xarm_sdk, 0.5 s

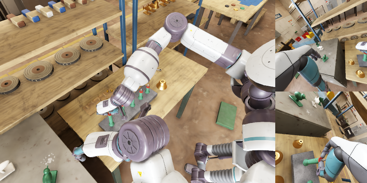R 757 99 152, 1 -31 -95, 93 34 -10, 6, tips 24 38 134, 27 73 135, 9 55 79. L 593 399 437, 0 -1 -100, -97 -24 0, 119, tips 21 14 152, 30 -130 154, 6 -130 154. Base. Camera 445 544 992, 20 -61 -77, -94 -34 3
right.set_servo_cartesian([757.0, 98.6, 152.3, -174.1, 17.3, 111.8])
right.set_gripper_position(41)
right.move_thumb(24.0, 38.0, 133.9)
right.move_index(27.2, 72.8, 135.1)
right.move_middle(8.9, 55.3, 79.2)
left.set_servo_cartesian([593.3, 398.6, 437.3, -179.9, -0.5, -75.9])
left.set_gripper_position(850)
left.move_thumb(21.5, 13.7, 151.9)
left.move_index(29.9, -129.6, 153.6)
left.move_middle(5.8, -130.1, 154.5)
base.move(0.0, 0.0, 0.0)

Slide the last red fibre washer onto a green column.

right.set_servo_cartesian([757.0, 98.7, 157.3, -174.1, 17.3, 111.8])
right.set_gripper_position(50)
right.move_thumb(24.0, 36.9, 133.9)
right.move_index(26.9, 74.0, 135.1)
right.move_middle(8.8, 55.3, 79.1)
left.set_servo_cartesian([593.5, 398.6, 437.2, -179.9, -0.5, -75.9])
